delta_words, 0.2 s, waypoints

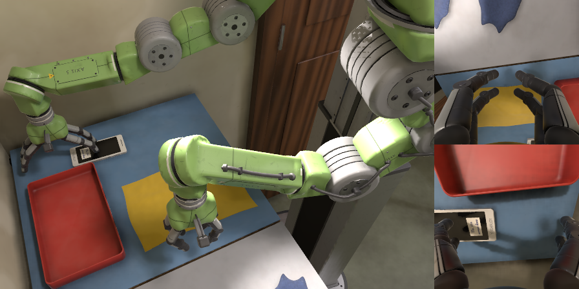R -423 797 651, 0 100 0, -93 0 -37, 126, tips 18 -93 134, 18 93 134, -18 93 134, -18 -93 134. L -44 721 375, 0 100 0, -96 0 -29, 28, tips 18 22 147, 18 -22 147, -18 -22 147, -18 22 147. Base. Camera 820, 1 75 66, 100 -1 0

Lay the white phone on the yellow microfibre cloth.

R right 18 away 8t500500500i500500500m500500500r500500500 L right 0 open 1t500500500i500500500m500500500r500500500
